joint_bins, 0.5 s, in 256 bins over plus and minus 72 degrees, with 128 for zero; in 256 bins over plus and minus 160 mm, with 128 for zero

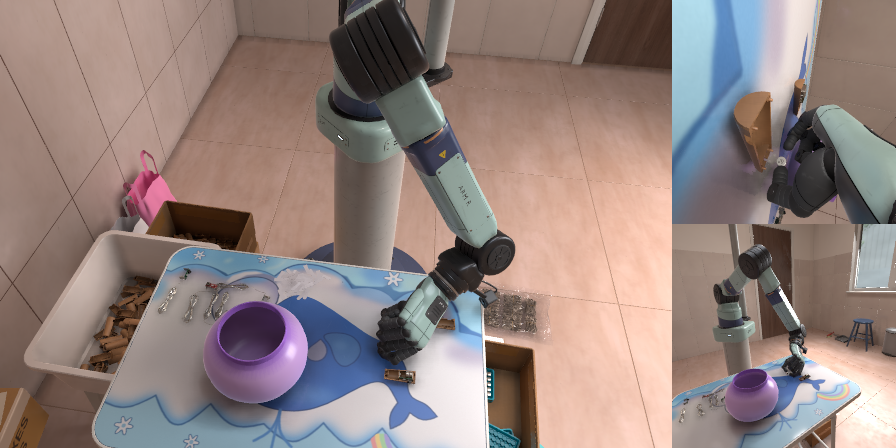R joints -52 71 31 100 -112 85 91, 308 401 5, 58 -57 -58, 70 71 0, 11, tips 18 29 106, 18 65 108, 6 43 73, -10 42 64, -21 39 59. Camera 649 739 802, -40 -54 -74, -81 59 1

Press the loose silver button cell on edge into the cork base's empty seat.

134 123 134 129 135 124 132 21 128 130 128 128 126 127 128 128 128 128 127 129 128 128 128
